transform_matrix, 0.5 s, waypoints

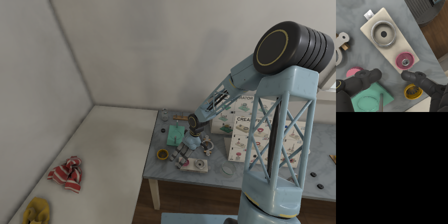R 544 91 911, -7 8 -99, -69 72 11, 39, tips 0 -33 157, 30 125 156, 0 29 160, -30 125 157. Base. Camera 23 206 1736, 73 2 -68, 3 -100 0
matrix: -0.720 -0.691 -0.068 0.544 -0.694 0.715 0.081 0.091 -0.007 0.105 -0.994 0.911; gripper: 0.039; thumb: 0.000 -0.033 0.157; index: 0.030 0.125 0.156; middle: 0.000 0.029 0.160; ring: -0.030 0.125 0.157
base: 0.000 0.000 0.000

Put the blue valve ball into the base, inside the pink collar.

matrix: -0.698 -0.715 -0.038 0.716 -0.715 0.694 0.080 0.011 -0.031 0.083 -0.996 0.908; gripper: 0.022; thumb: 0.000 -0.025 0.158; middle: 0.000 0.020 0.160; ring: -0.030 0.125 0.158
